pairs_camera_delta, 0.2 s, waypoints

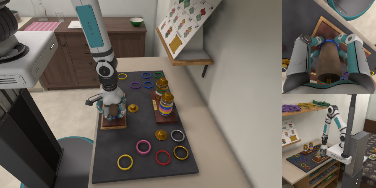R -130 82 762, -2 74 67, 25 -65 72, 59, tips 0 -38 147, 36 -12 146, 22 30 147, -22 30 147, -36 -11 147. Base. Camera 1464, 3 -74 -67

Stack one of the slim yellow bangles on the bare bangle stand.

position x=+0 y=+0 z=+0 grip=+6 thumb thumb_x=+0 thumb_y=-3 thumb_z=+0 index index_x=+3 index_y=-1 index_z=+0 middle middle_x=+2 middle_y=+2 middle_z=+0 ring ring_x=-2 ring_y=+3 ring_z=+0 little little_x=-3 little_y=-1 little_z=+0
